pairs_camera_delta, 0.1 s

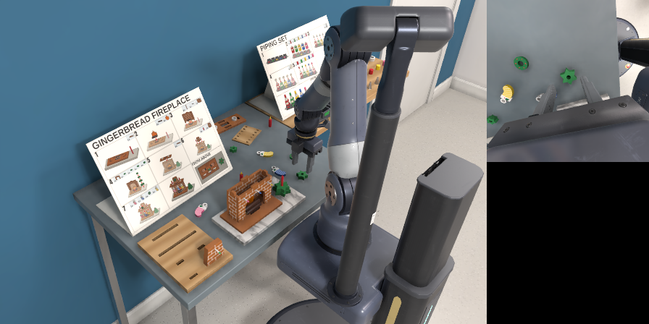R 193 10 1576, 0 77 64, 69 46 -56, 50. Base. Camera 1060, 0 -77 -63

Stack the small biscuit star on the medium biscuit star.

position x=+1 y=+2 z=+2 rotation rx=+0.0 ry=+0.0 rz=+0.0 | base forward=+0 left=+0 turn_left=+0.0
